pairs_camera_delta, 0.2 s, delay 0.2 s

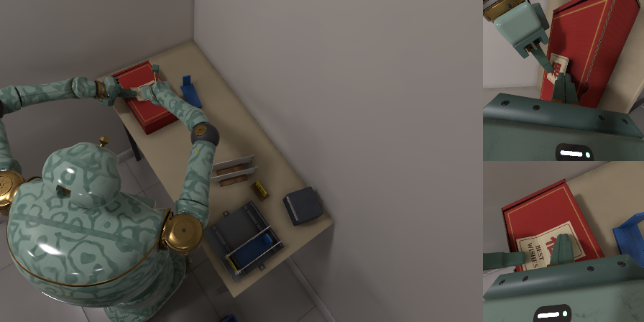R -375 -310 1364, -37 -31 87, 91 -31 27, 0. L -444 -274 1329, 72 -3 69, -54 60 60, 0. Base. Camera 1250, 14 -41 -90

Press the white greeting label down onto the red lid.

R: position x=-1 y=+1 z=+1 rotation rx=-0.1 ry=+0.0 rz=+0.0 | L: position x=+0 y=-1 z=+0 rotation rx=+0.0 ry=+0.0 rz=-0.1 grip=+14 | base forward=+0 left=+0 turn_left=+0.0
